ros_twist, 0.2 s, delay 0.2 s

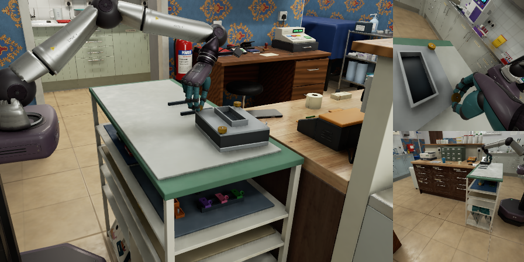R 593 -70 941, 0 0 -100, -82 -58 0, 17, tips 14 31 123, 23 64 125, 5 62 124, -10 43 56, -22 42 51. Base. Camera 235 -1030 1294, 32 86 -40, 94 -34 2

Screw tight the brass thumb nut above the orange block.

twist: {linear: {x: -0.003, y: -0.002, z: 0.006}, angular: {x: 0.01, y: -0.01, z: 1.77}}
gripper: {position: 0.026}
thumb: {thumb_x: 0.000, thumb_y: -0.022, thumb_z: 0.000}
index: {index_x: 0.001, index_y: 0.020, index_z: 0.001}
middle: {middle_x: 0.002, middle_y: 0.026, middle_z: 0.001}
ring: {ring_x: 0.000, ring_y: 0.000, ring_z: 0.000}
little: {little_x: 0.000, little_y: 0.000, little_z: 0.000}
cmd_vel: {linear: {x: 0.000, y: 0.000}, angular: {z: 0.00}}
